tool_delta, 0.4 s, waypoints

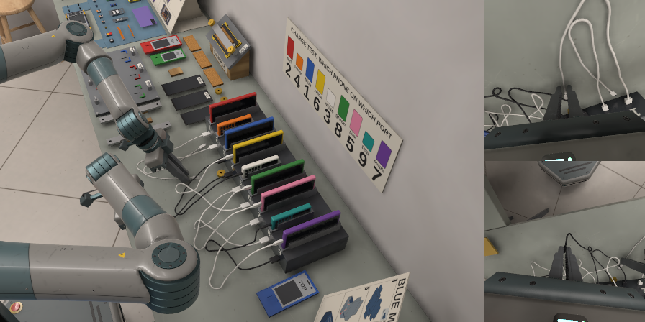R -236 1020 646, 26 97 2, -7 0 100, 7. L -185 1105 902, 47 88 2, -3 0 100, 14. Base. Camera 1122, 0 75 66, 100 0 0

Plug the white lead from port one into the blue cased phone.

R500500500499499498493 L500499501500500500486 B500500500
